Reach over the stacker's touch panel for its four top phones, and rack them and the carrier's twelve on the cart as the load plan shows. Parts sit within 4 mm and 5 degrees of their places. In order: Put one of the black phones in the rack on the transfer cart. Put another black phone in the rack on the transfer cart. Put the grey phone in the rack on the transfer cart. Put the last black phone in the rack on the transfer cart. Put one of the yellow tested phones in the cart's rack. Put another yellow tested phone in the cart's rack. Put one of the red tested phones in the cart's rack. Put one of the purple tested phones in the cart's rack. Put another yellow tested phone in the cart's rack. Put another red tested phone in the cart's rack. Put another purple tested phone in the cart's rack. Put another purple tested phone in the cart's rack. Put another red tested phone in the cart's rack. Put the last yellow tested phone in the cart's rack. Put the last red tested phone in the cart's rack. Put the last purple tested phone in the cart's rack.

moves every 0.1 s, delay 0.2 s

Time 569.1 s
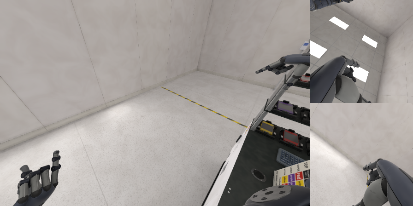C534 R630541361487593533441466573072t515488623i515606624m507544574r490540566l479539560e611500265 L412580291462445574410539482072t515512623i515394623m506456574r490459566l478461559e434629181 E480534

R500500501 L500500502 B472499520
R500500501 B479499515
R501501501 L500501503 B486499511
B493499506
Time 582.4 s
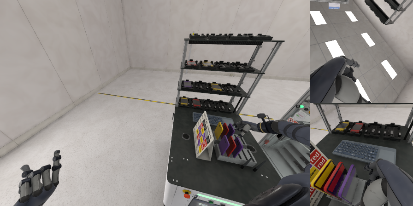C534 R635641370438579501522516596072t515488623i515606624m507544574r490540566l479539560e627563285 L412581292462445574410539482072t515512623i515394623m506456574r490459566l478461559e436629178 E480534

R491510498
hold
hold
hold
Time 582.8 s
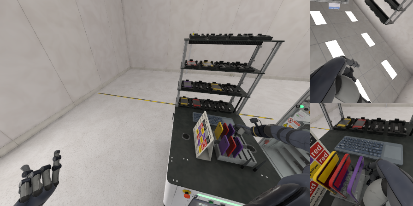C534 R630647369438579501522516596072t515488623i515606624m507544574r490540566l479539560e626565285 L412581292462445574410539482072t515512623i515394623m506456574r490459566l478461559e436629178 E480534

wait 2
Rt500514502i500492502
Rt500518502i500488502
Rt500516501i500488501
Rt500512500i500488500
Rt500513500i500503500
Rt500506500i500496501
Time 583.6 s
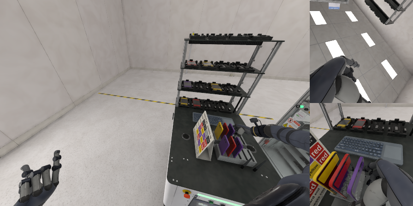C534 R630647369438579501522516596051t515504625i515595626m507544574r490540566l479539560e626565285 L412581292462445574410539482072t515512623i515394623m506456574r490459566l478461559e436629178 E480534

Rt500514499i500485501m500500498r500501498l500501498
Rt501519498i501470500m500500497r500500497l500500497
Rt502524497i502469499m500500497l501500497
R500500500t502525497m500500497r500500497l501500497
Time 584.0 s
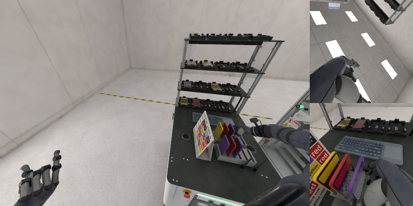C534 R630647369438579502522515596046t515509624i515596625m507544574r490540566l479539559e626565285 L412581292462445574410539482072t515512623i515394623m506456574r490459566l478461559e436629178 E480534

Ri501472499m500500497r500500497
Rt502526497m500500497l500500498
Rm500500497r500500497l500500498
hold
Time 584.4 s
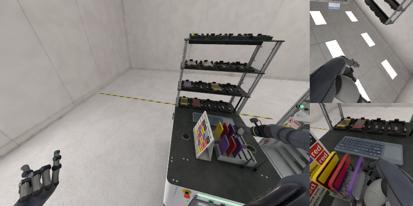C534 R630647369438579502522515596045t515508624i516593626m507544570r491540562l479539556e626565285 L412581292462445574410539482072t515512623i515394623m506456574r490459566l478461559e436629178 E480534

R500489500m500500497r500501497l500501498
R500474500
R500461500i502473499m500500497r499501498l500501498
R499456499
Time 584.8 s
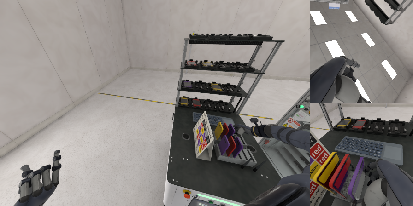C534 R630645369438579502522515596045t515508625i515593625m507544566r491540559l479540553e626563284 L412581291462445574410539482072t515512623i515394623m506456574r490459566l478461559e436629178 E480534

R499454499
R500455500m500501499r500501499l500501499
R501455500500499499500
R502454499502498498500
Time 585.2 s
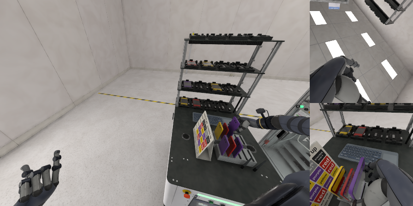C534 R630628369439579502522515596045t515508625i515593625m507544563r490541557l479541552e627546284 L412581292461445574410539482072t515512623i515394623m506456574r490459566l478461559e436629178 E480534

R504455499505495497500r500502499
R507459497508492494500
R510467497510490492500
R511477497511488491500
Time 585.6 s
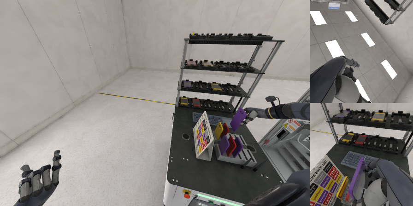C534 R631609369441581502519512597046t515508625i515593625m507545563r490542556l478542551e624532282 L412581291461445574410539482072t515512623i515394623m506456574r490459566l478461559e436629178 E480534

R511484497512488491500
R510486496512488491500
R509486496512488491500
R508486496512487491500
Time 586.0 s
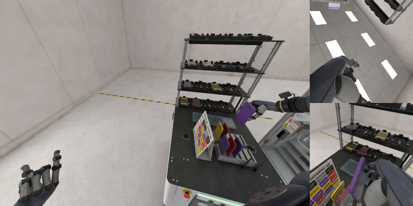C534 R636598368451587507504494600046t515508625i515593625m507545563r490543555l478542551e625529277 L412581292462445574410539482072t515512623i515394623m506456574r490459566l478461559e436629178 E480534

R507487497512487491500
R507488497512488491500
R507489496512488492500
R506489496512487492500
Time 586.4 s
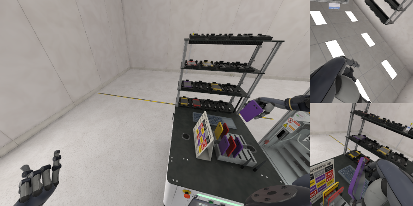C534 R640593367461591515483477596046t515508625i515593625m507545563r490543555l478542551e627531274 L412581292462445574410539482072t515512623i515394623m506456574r490459566l478461559e436629178 E480534

R505490497512487491500
R503492497511488491500
R502493497511488491500
R502493497511487491500
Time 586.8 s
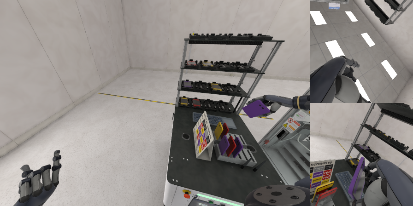C534 R643589366470592525462464585046t515508625i515593625m507545563r490543555l478542551e628533272 L412581292462445574410539482072t515512623i515394623m506456574r490459566l478461559e436629178 E480534

R502494497512487491500
R500495497512487492500
R500496497510488493500
R500497498508490493500
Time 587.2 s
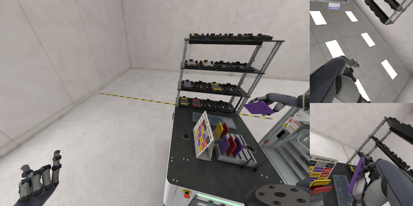C534 R644586365477590536442458570046t515508625i515593625m507545563r490543555l478542551e629536271 L412581292462445574410539482072t515512623i515394623m506456574r490459566l478461559e436629178 E480534

R499497499505494495500
R499498499
hold
hold
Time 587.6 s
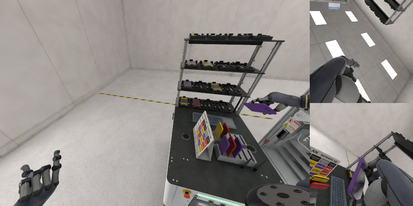C534 R645585365480588543429456555046t515508625i515593625m507545563r490543555l478542551e629538271 L412581291462445574410539482072t515512623i515394623m506456574r490459566l478461559e436629178 E480534

hold
hold
B500500503
B501500512
B503500526
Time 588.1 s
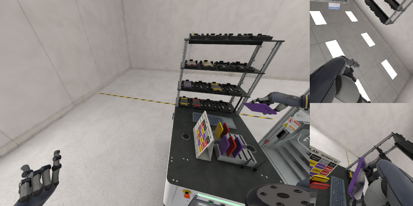C534 R645585365480588543429456555046t515508625i515593625m507545563r490543555l478542551e629538271 L412581291462445574410539482072t515512623i515394623m506456574r490459566l478461559e436629178 E480534

R498499501 B504500539
R497499503 L498501501 B505500550
R497499502 L498501500 B506500559
L498500499 B507500566
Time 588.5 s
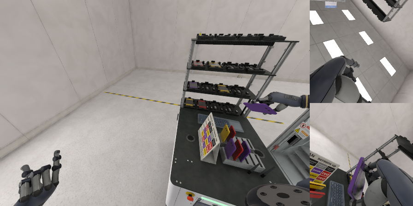C534 R644585365480588544429456555046t515508625i515593625m507545563r490543555l478542551e629538271 L412580292462445574410539482072t515512623i515394623m506456574r490459566l478461559e435629178 E480534

R499499500 B507500572
R499499500 L499500499 B508501576
B508501578
B508501577
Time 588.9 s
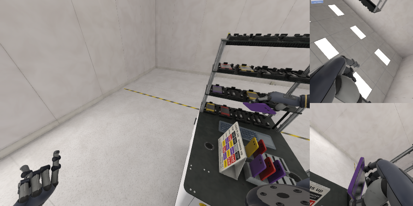C534 R644585365480588543429456555046t515508625i515593625m507545563r490543555l478542551e629538271 L412580291462445574410539482072t515512623i515394623m506456574r490459566l478461559e435629178 E480534

B508501575
B507501570
B506500563
B506500554
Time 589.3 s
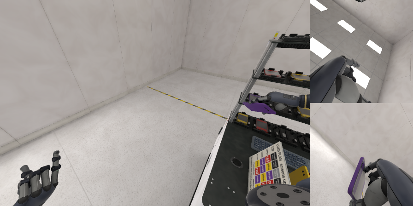C534 R644585365480588543429456555046t515508625i515593625m507545563r490543555l478542551e629538271 L412581291462445574410539482072t515512623i515394623m506456574r490459566l478461559e436629177 E480534

B505500544
R501499498 B503500532
B502500520
L501499499
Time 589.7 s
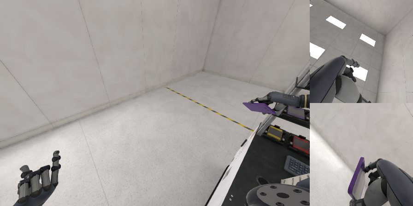C534 R644585365480588543429456555046t515508625i515593625m507545563r490543555l478542551e629538271 L412581291462445574410539482072t515512623i515394623m506456574r490459566l478461559e436629177 E480534

R502499498
L501500500
hold
hold
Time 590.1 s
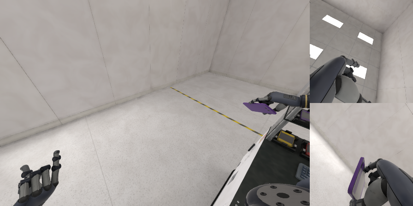C534 R645585365480588543429456555046t515508625i515593625m507545563r490543555l478542551e629538271 L412581291462445574410539482072t515512623i515394623m506456574r490459566l478461559e436629178 E480534

L499500500
hold
hold
hold
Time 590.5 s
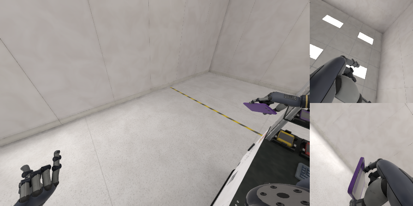C534 R645585365480588543429456555046t515508625i515593625m507545563r490543555l478542551e629538271 L412581291462445574410539482072t515512623i515394623m506456574r490459566l478461559e436629178 E480534

hold
B502500498
B507500494
B513500488
B519500483
B524500478
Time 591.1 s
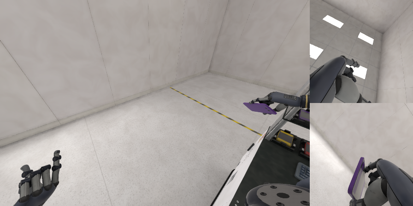C534 R645585365480588544429456555046t515508625i515593625m507545563r490543555l478542551e629538272 L412580292462445574410539482072t515512623i515394623m506456574r490459566l478461559e436629179 E480534

R500500501 B530499473
L500500501 B535499467
B541499464
R500500500 B546498460
